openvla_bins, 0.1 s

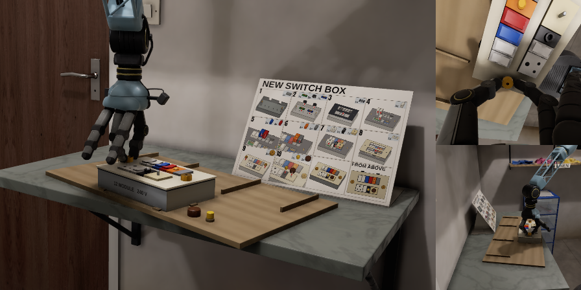R -218 17 1270, -4 98 18, -38 15 -91, 23, tips 0 -25 175, 30 120 161, 0 21 178, -30 124 157. Camera 374, 4 -98 -20

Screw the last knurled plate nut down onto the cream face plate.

128 128 128 127 146 132 8 128 126 128 128 128 128 128 129 128 128 128 128
